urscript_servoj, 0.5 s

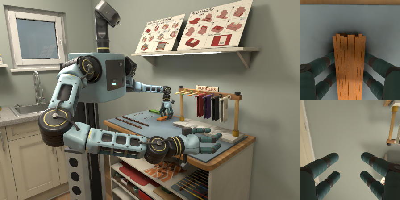R joints 18 56 -39 93 1 22 -37, 587 -210 1092, 75 66 0, -66 75 0, 36, tips 18 -26 131, 19 26 131, -19 26 131, -19 -26 131. L joints -40 47 41 87 -122 82 -60, 229 617 907, 0 0 -100, 86 -51 0, 37, tips 19 25 132, 19 -28 131, -19 -27 131, -19 27 131. Torso joints 841. Base. Camera 584 -904 1368, -30 93 -20, 95 30 -2
servoj([0.3152, 0.9752, -0.6755, 1.6192, 0.0152, 0.3830, -0.6444]) # right
rq_move(173) # right
set_thumb([0.018, -0.026, 0.131]) # right
set_index([0.019, 0.026, 0.131]) # right
set_middle([-0.019, 0.026, 0.131]) # right
set_ring([-0.019, -0.026, 0.131]) # right
servoj([-0.6911, 0.8264, 0.7145, 1.5255, -2.1218, 1.4340, -1.0425]) # left
rq_move(171) # left
set_thumb([0.019, 0.025, 0.132]) # left
set_index([0.019, -0.028, 0.131]) # left
set_middle([-0.019, -0.027, 0.131]) # left
set_ring([-0.019, 0.027, 0.131]) # left
set_torso([0.841])
set_base([0.000, 0.000, 0.0000])

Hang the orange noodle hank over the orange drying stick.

servoj([0.3143, 0.9754, -0.6748, 1.6196, 0.0155, 0.3834, -0.6448]) # right
set_thumb([0.019, -0.026, 0.132]) # right
servoj([-0.7256, 0.8143, 0.7707, 1.5824, -2.1063, 1.4635, -1.0417]) # left
rq_move(210) # left
set_thumb([0.019, 0.019, 0.130]) # left
set_index([0.019, -0.018, 0.129]) # left
set_middle([-0.019, -0.018, 0.129]) # left
set_ring([-0.019, 0.019, 0.129]) # left
set_base([0.000, 0.000, 0.0001])
